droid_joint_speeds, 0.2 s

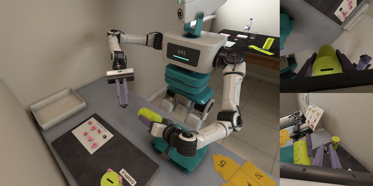R joints 103 46 -99 107 -96 25 18, 578 -14 287, 53 72 -45, 80 -60 -1, 16. L joints 51 23 -26 68 -75 98 72, 508 65 181, -24 -89 -39, 73 -43 53, 69. Torso joints 323. Base. Camera 848 382 715, -54 -57 -62, -70 71 -5

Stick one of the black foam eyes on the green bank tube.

[-0.22, -0.16, 0.33, 0.14, 0.92, 0.00, -1.16, 0.90, -0.44, 0.02, 0.25, 0.16, 0.49, -0.13, 0.47, 0.49, 0.000, 0.000, 0.000, 0.00]
